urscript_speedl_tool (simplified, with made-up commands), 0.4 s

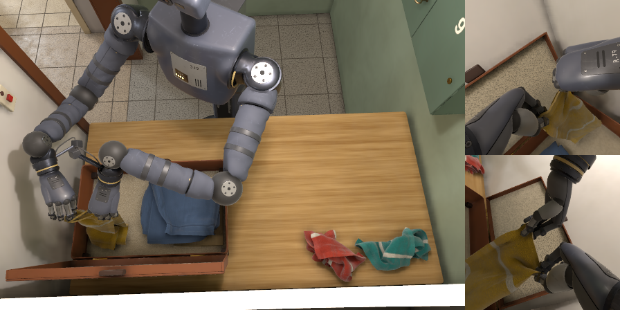R -502 1048 213, -10 82 -57, 68 -36 -64, 0, tips 17 39 124, 21 54 126, 5 54 127, -12 47 122, -28 49 109. L -408 1049 229, -21 98 -2, 25 7 97, 0, tips 15 -42 124, 22 -56 127, 3 -49 126, -12 -47 121, -28 -49 109. Base. Camera 1402, -2 94 35, 100 2 0

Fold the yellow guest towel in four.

right: speedl(in_tool([0.047, -0.062, -0.013, 0.00, 0.00, 0.00]), a=5)
right: rq_move(255)
right: set_thumb([0.000, 0.000, 0.000])
right: set_index([0.000, 0.000, 0.000])
right: set_middle([0.000, 0.000, 0.000])
right: set_ring([0.000, 0.000, 0.000])
right: set_little([0.000, 0.000, 0.000])
left: speedl(in_tool([0.013, 0.060, 0.033, -0.03, 0.01, 0.11]), a=5)
left: rq_move(255)
left: set_thumb([0.000, 0.000, 0.000])
left: set_index([0.000, 0.000, 0.000])
left: set_middle([0.000, 0.000, 0.000])
left: set_ring([0.000, 0.000, 0.000])
left: set_little([0.000, 0.000, 0.000])
set_base([0.000, 0.000, 0.000])
